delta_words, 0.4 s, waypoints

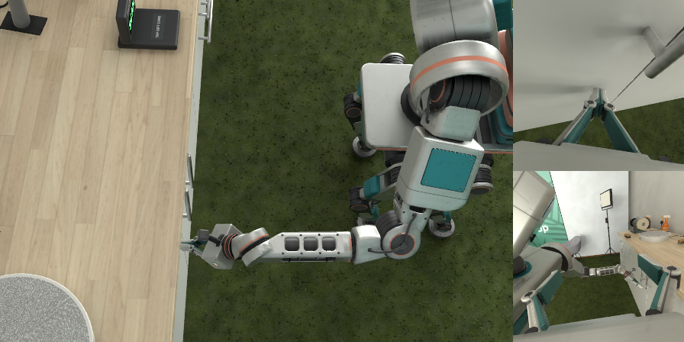R 204 1048 1174, 0 7 -100, -100 -8 -1, 144. L -134 1626 637, -69 67 27, 37 0 93, 0. Camera 2196, 3 88 47, 100 -3 0

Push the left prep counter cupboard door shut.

R right 0 open 1 L right 1 up 2 away 1 tipaway 0 open 1
